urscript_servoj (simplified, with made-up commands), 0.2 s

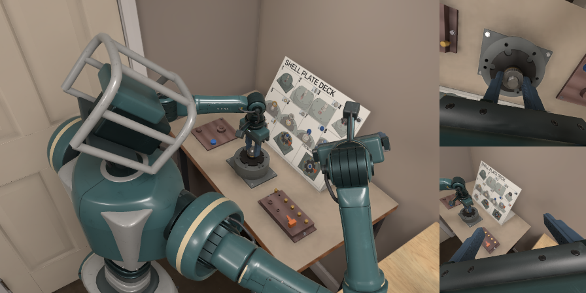R joints 32 82 35 123 -80 92 -5, 350 -360 505, 83 26 -49, 47 -80 38, 110. L joints 79 4 -83 53 -102 89 -146, 570 21 97, 0 0 -100, 25 97 0, 35. Torso joints 446. Base. Camera -273 -513 1037, 57 46 -68, 63 -78 -1
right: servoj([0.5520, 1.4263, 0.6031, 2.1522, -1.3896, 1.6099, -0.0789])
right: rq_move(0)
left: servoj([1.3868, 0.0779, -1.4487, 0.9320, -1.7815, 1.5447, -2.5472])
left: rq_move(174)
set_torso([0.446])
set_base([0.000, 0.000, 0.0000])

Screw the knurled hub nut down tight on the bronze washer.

right: servoj([0.5527, 1.4314, 0.6014, 2.1511, -1.3870, 1.6066, -0.0781])
left: servoj([1.3793, 0.0810, -1.4306, 0.9357, -1.7972, 1.5543, -2.6805])
left: rq_move(255)
set_base([0.000, 0.000, 0.0001])
